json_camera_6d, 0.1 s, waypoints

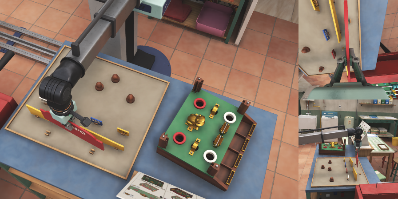R -282 89 1071, -4 51 86, -48 75 -46, 5. Base. Camera 1147, 4 -50 -86
{"arm": {"position": [-0.282, 0.089, 1.071], "rotation": [0.877, 0.431, -0.213, -0.479, 0.746, -0.462], "gripper": 0.005}, "base": [0.000, 0.000, 0.000]}

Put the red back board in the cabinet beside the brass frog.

{"arm": {"position": [-0.195, 0.046, 1.035], "rotation": [0.675, 0.651, -0.347, -0.736, 0.568, -0.367], "gripper": 0.000}, "base": [0.000, 0.000, 0.000]}
